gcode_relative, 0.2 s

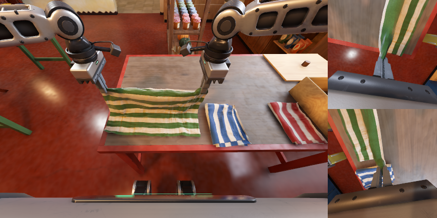R 427 -143 943, 0 0 -100, 100 0 0, 5. L 427 218 942, 0 0 -100, -100 0 0, 2. Base. Head 0 54. Camera 113 0 1255, 58 0 -81, 0 -100 0

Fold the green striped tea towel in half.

T1 G91 G1 X18.4 Y-0.1 Z-17.2 A0.0 B0.0 C0.0 S6.6
T2 G91 G1 X18.6 Y-0.2 Z-17.0 A0.0 B0.0 C0.0 S0.0
